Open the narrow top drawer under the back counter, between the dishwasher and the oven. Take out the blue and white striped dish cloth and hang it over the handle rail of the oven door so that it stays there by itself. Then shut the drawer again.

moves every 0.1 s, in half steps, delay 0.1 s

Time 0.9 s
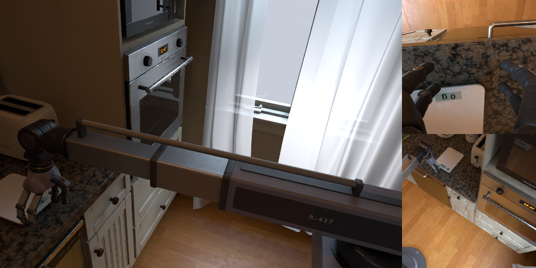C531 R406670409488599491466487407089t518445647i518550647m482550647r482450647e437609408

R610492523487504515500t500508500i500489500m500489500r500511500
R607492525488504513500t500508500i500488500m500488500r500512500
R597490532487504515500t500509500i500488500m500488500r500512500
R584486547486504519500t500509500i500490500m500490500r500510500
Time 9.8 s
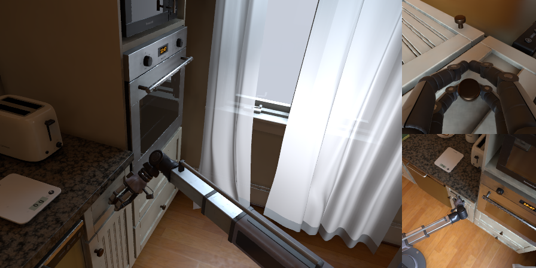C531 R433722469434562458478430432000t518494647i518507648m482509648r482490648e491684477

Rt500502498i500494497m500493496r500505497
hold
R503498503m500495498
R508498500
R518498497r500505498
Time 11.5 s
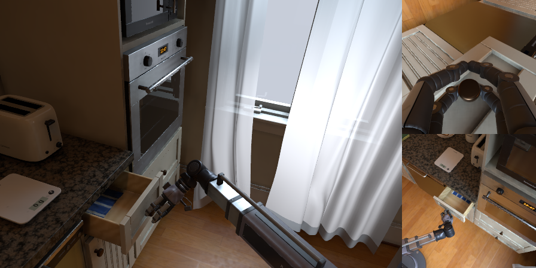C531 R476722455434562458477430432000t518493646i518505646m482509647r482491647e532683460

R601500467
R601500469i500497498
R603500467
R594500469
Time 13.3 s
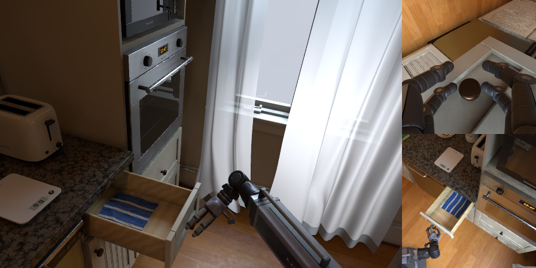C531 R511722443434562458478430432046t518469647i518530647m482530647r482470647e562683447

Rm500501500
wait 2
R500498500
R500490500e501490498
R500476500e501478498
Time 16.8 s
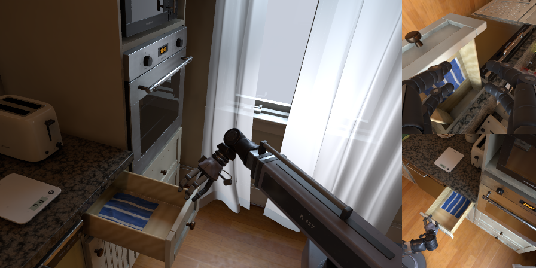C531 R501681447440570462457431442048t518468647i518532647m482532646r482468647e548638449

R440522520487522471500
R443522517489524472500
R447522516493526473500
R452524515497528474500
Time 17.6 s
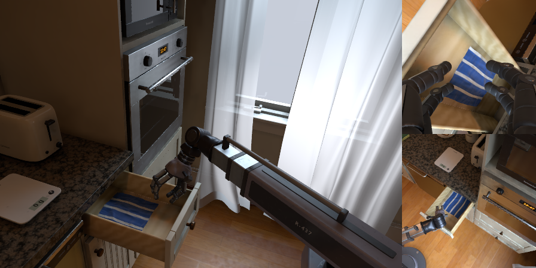C531 R479692454458587475417452472048t518468647i518532647m482532646r482468647e520638451

R461520514507530477500
R459518513507530475500
R459516513505530474500
R458514515505530476500
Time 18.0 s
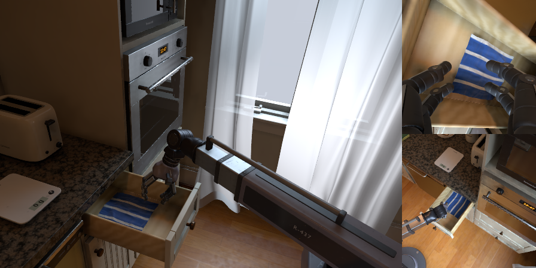C531 R471696457471595487405469490048t518468647i518532647m482532646r482468647e505638448

R458514515505530476500
R456512514505530476500
R456510514505530474500
R461506514507528477500
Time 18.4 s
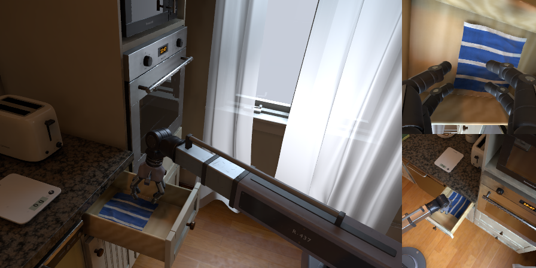C531 R462699461486599495402486511048t518468647i518532647m482532646r482468647e488638448

R466502511506524481500
R474500509502518486500
R484500506501512490500
hold
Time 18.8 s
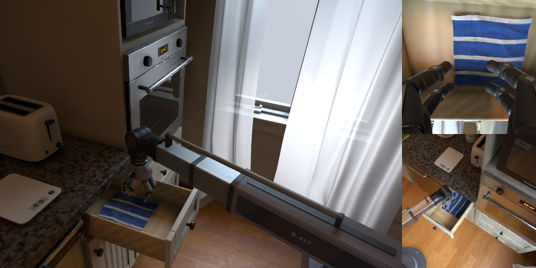C531 R456700463499600499404499527048t518468647i518532647m482532646r482468647e477638449

hold
R500500500
hold
R500502500
R500508500e500508500
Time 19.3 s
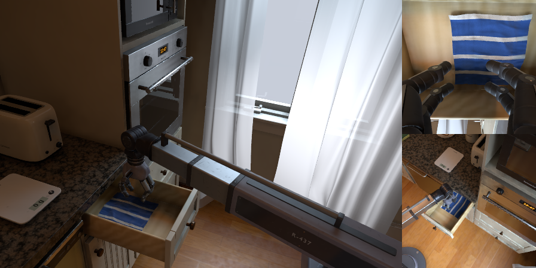C531 R456700463500600500404500528048t518468647i518532647m482532646r482468647e476638449

R500522500e500522500
R500536500e498536499
R500550500e500542500
R500558500e498546499
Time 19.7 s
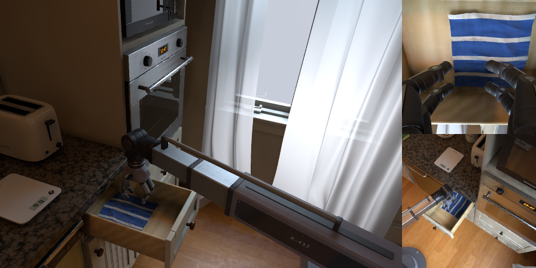C531 R456705463500600500404500528048t518468647i518532647m482532646r482468647e476645449

R500560500e498546499
R500558500e500544500
R500560500e500546500
R500560500e500546500
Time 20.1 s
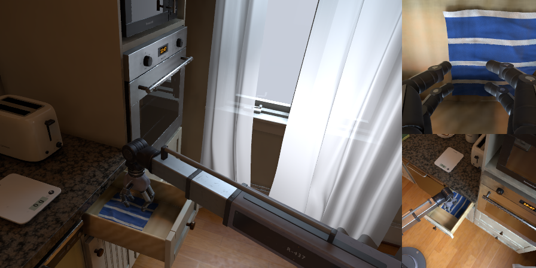C531 R456715463500600500404500528048t518468647i518532647m482532646r482468647e476655449

R500558500e500544500
R500560500e498546499
R500558500e498546499
R500548500e498546499
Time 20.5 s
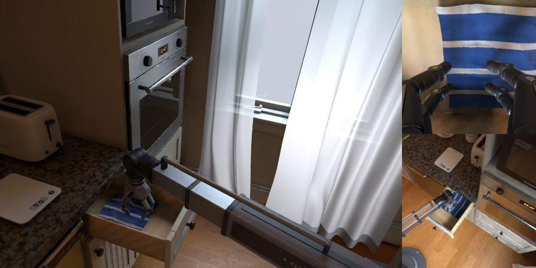C531 R456726463500600500404500528048t518468647i518532647m482532646r482468647e476665449

R500534500e500534500
hold
R498502501
hold
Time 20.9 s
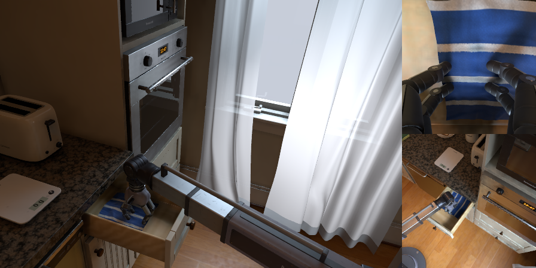C531 R456730463500600500404500528048t518468647i518532647m482532646r482467646e476668449

Rm500501500
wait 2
Rt500503500i500498500m500498501r500502501
Rt500505500i500495500m500496500r500505500
Rt500505500m500495500
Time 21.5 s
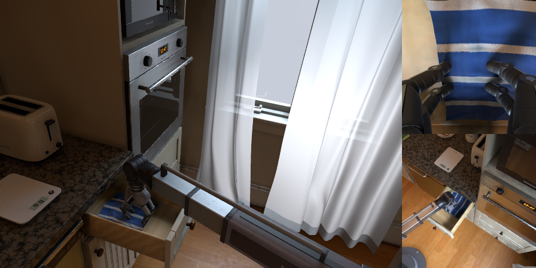C531 R456730463500600500404500528045t518470647i518531647m482531647r482468646e476668449

Rt500506500i500495500m500495500r500505500
Rt500505500i500495500m500495500r500505500
Rt500505500i500495500m500495500
Rt500505500i500495500m500495500r500504500
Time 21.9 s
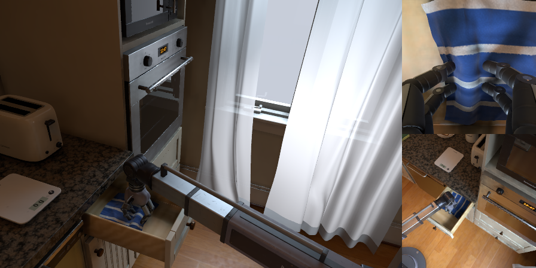C531 R456730463500600500404500528035t518475647i518526646m482526646r482473646e476669449

Rt500505500i500495500m500496500r500504500
Rt500505500i500495500m500496500r500504500
Rt500505500i500495500m500496500r500504500
Rt500505500i500495500m500496500r500504500
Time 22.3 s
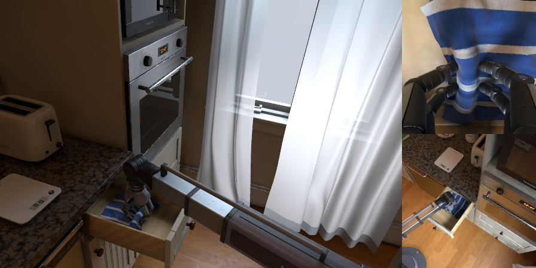C531 R456730463500600500404500528024t518481646i518521646m482521646r482478646e476669449

Rt500505500i500496500m500496500r500504500
Rt500504500i500496500m500496500r500504500
Rt500504500i500496500m500496500
Rt500504500i500496500m500496500r500504500
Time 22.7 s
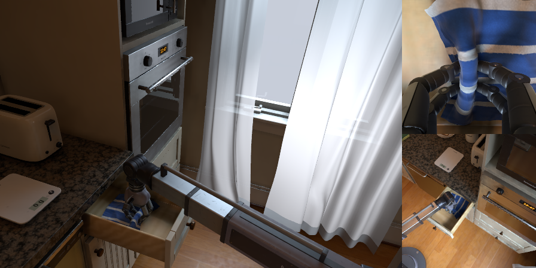C531 R456730463500600500404500528012t518487646i518515646m482516646r482482646e476669449

Rt500504501i500496501m500496501r500503501
Rt500504501i500496501m500496501r500503501
Rt500504500i500495500m500496500r500504500
Rt500505500i500494500m500495500r500505500
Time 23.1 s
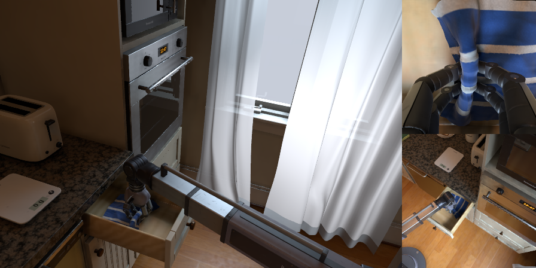C531 R456730463500600500404500528003t518492647i518511647m482512647r482486646e476668449

Rt500505500i500495500m500495500r500505500
Rt500504500i500495500m500496500r500504500
Rt500499500i500499500m500495500r500504500
Ri500499499m500495500r500505500
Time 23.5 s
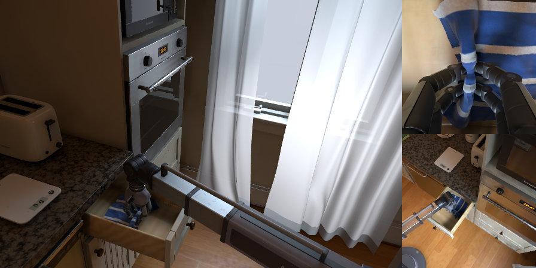C531 R456730463500600499404500528000t518493647i518509647m482507647r482491647e476668449

Rm500495500
Rt500505498i500492497m500493497r500507497
Rt500517492i500476488m500477487r500523488
Rt500526484i500463475m500464474r500536475
Rt500530480i500458469m500459468r500541470
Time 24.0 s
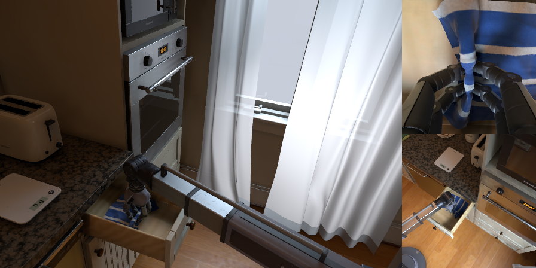C531 R456730463500600500404500528000t518494646i518509646m482507646r482491646e476669449

Rm500459469
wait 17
R500500500
R500494500e500494500
R500486500e500484500
R500476500e500476500
R500466500e500468500
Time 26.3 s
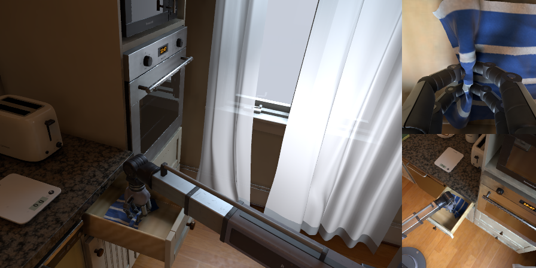C531 R456728463500600500404500528000t518494646i518509646m482507646r482491646e476666449

R500460500e500460500
R500452500e500456500
R500444500e500454500
R500440500e500454500
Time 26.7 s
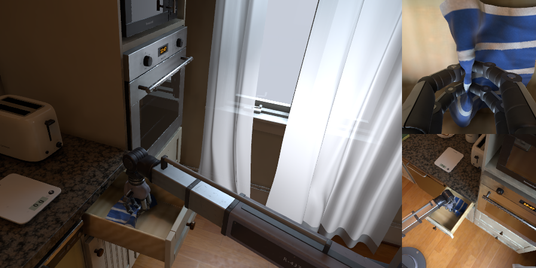C531 R456719463500600500404500528000t518494646i518509646m482507646r482491646e476657449

R500440500e500454500
R500444500e500456500
R500440500e500454500
R500442500e500454500
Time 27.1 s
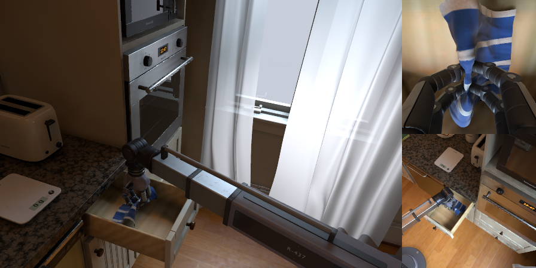C531 R456709463500600500404500528000t518494646i518509646m482507646r482491646e476647449

R500442500e500456500
R500442500e500456500
R500442500e500454500
R500442500e500454500
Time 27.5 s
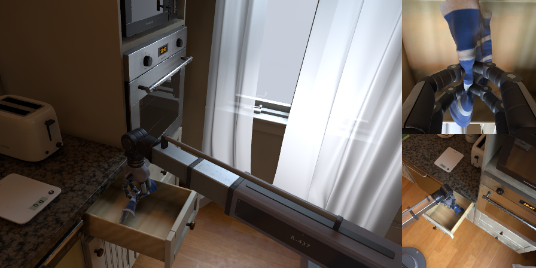C531 R456700463500600500404500528000t518494646i518509646m482507646r482491646e476637449

R500442500e500454500
R500442500e500454500
R500440500e500454500
R500442500e500456500
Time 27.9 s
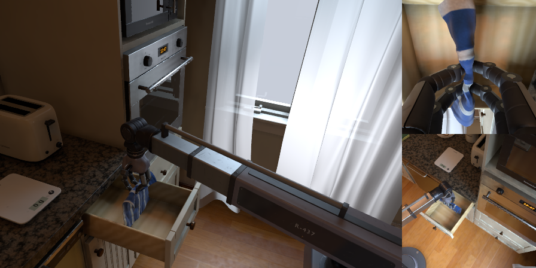C531 R456689463500600500404500528000t518494646i518509646m482507646r482491646e476627449

R500442500e500454500
R500440500e500454500
R500442500e500456500
R500440500e500454500
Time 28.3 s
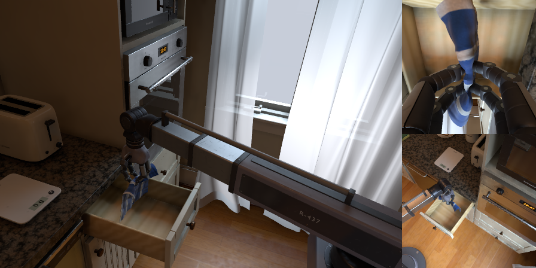C531 R456679463500600500404500528000t518494646i518509646m482507646r482491646e476617449

R500442500e500456500
R500442500e500454500
R500442500e500456500
R500440500e500454500
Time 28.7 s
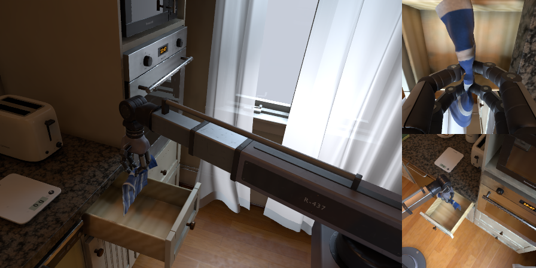C531 R456669463500600500404500528000t518494646i518509646m482507646r482491646e476607449

R500442500e500454500
R500446500e500456500
R500450500e500454500
R500460500e500460500
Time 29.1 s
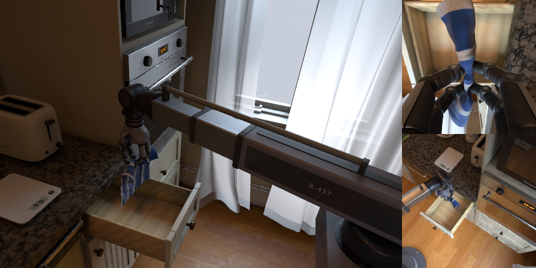C531 R456660463500600500404500528000t518494646i518509646m482507646r482491646e476597449

R500474500e500474500
R500488500e500488500
hold
hold
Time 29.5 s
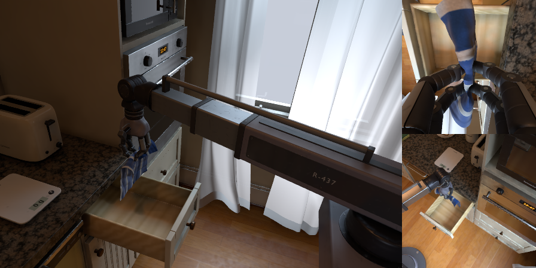C531 R456655463500600500404500528000t518494646i518509646m482507646r482491646e476593449

hold
hold
R507500512503500505500
R517500528505500512500
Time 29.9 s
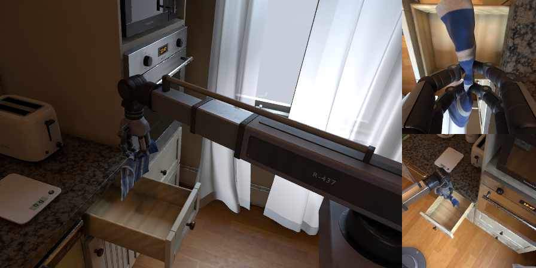C531 R456655463499600500404500528000t518494646i518509646m482507646r482491646e477593449

R534496549506502523500
R545492567508502531500
R552488579510502536500
R551482581512504537500
